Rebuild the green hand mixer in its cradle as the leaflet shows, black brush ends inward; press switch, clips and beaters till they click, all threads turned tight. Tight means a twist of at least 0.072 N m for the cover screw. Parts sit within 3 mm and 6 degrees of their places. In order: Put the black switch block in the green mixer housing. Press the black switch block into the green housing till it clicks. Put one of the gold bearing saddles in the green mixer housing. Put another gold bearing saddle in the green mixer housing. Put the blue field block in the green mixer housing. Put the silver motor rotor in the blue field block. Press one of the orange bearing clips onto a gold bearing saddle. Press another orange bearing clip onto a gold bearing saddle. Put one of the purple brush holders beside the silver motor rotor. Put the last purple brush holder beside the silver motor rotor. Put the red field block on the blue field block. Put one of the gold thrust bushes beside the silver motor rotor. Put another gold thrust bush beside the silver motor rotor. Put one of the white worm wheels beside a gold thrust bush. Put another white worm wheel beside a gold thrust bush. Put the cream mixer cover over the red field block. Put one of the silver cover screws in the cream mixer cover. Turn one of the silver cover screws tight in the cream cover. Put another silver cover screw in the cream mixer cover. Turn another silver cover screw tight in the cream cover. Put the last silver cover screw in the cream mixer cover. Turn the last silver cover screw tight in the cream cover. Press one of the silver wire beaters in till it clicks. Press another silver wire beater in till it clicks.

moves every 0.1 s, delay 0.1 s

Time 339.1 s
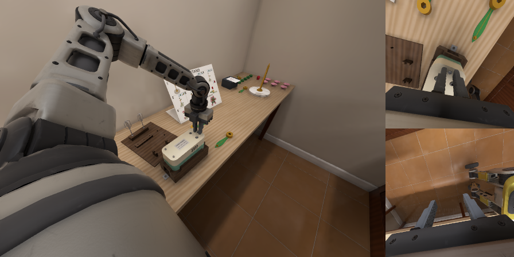C542 R587552244500600500429500430060e614518181 L507601358500600500588500453016e448507340 E545542

L500500500500448500500e503496499
L500500500500447500500
L500501500500448500500
L500501500500465500500
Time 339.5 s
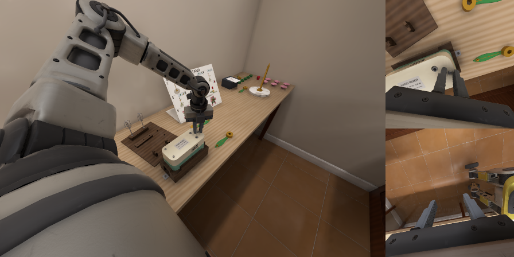C542 R587552244500600500429500430060e614518181 L507601358500600500596500529016e450505340 E545542

L500500500500486500484
L500500500500497500500
hold
hold
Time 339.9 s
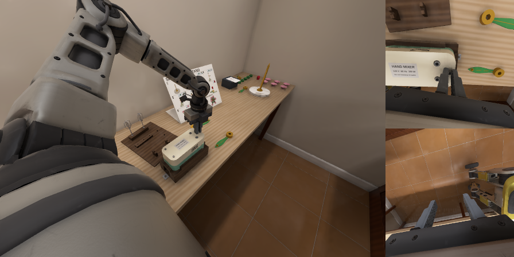C542 R587552244500600500429500430060e614518181 L507601358500600500582500557008e451504339 E545542

L500500500500501500500
L500501500500514500500
L500501500500531500500
L499501500500541500500
L500501500500543500500
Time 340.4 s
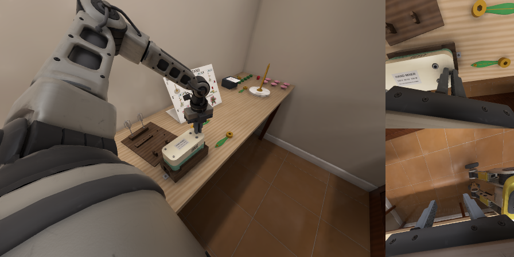C542 R587552244500600500429500430060e614518181 L507601358500600500595500531008e451504340 E545542

L499501500500543500500
L499501500500542500500
L499501500500542500500
L499501500500543500500
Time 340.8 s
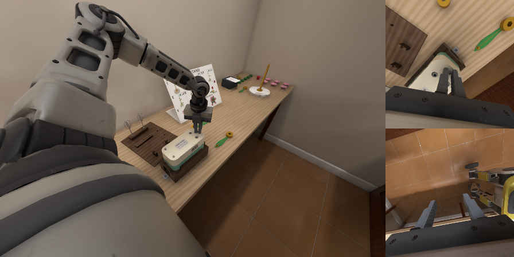C542 R587552244500600500429500430060e614518181 L507601358500600500595500470008e449506340 E545542

L499501500500543501500
L500501500500541501500
L500501500500528500500
L500501500500512500500
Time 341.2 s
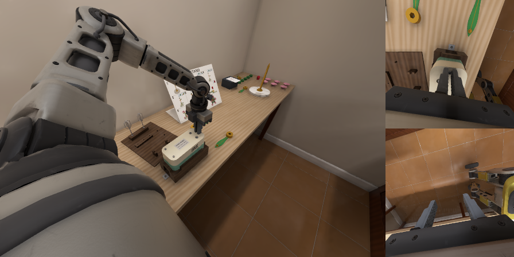C542 R587552244500600500429500430060e614518181 L507601358500600500562500421008e448508340 E545542

hold
hold
L500501500500500500510
L500501500500500500508
